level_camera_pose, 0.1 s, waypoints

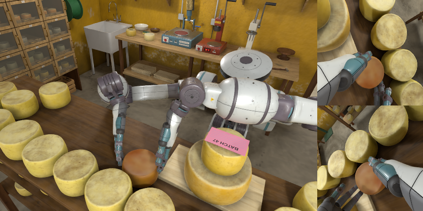R -36 569 570, 87 33 -35, -47 77 -44, 37, tips 72 128 92, 38 180 117, 6 192 123. L -42 545 540, -90 43 12, -37 -86 35, 38, tips 72 -128 92, 38 -179 117, 6 -193 123. Camera 694, 2 58 81, 100 -4 0
R491642392587533465453577456037t500500500i500500500m500500500 L490636385410543512463414535038t500500500i500500500m500500500

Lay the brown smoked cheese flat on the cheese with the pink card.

R494642392588533466454577456025i500496504m500498503 L487636386410542512464413535025i500501502m501504504
